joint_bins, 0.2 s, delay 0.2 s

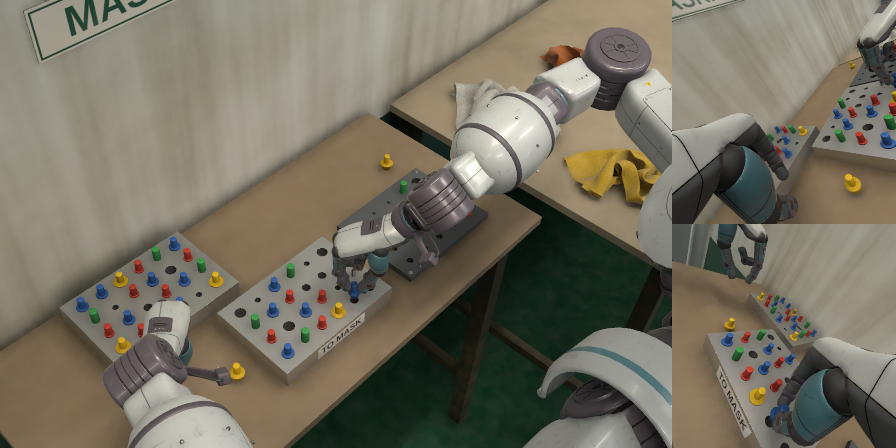R joints 137 16 -97 116 60 -63 69, 616 229 906, 4 4 -100, 75 66 6, 0, tips 21 44 154, 24 72 156, 9 55 83. L joints 77 101 -43 105 125 -41 -36, 649 567 944, 20 -12 -97, -84 49 -23, 11, tips 21 -36 153, 23 -80 155, 9 -54 93. Torso joints 286. Base. Camera -91 840 2031, 54 -43 -72, -61 -79 1

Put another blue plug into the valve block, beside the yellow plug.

126 128 127 128 125 128 129 0 128 128 128 128 128 128 128 128 128 128 128 128 128 128 128 128 23 128 128 128 128 128 128 128 128 128 128 128 128 128
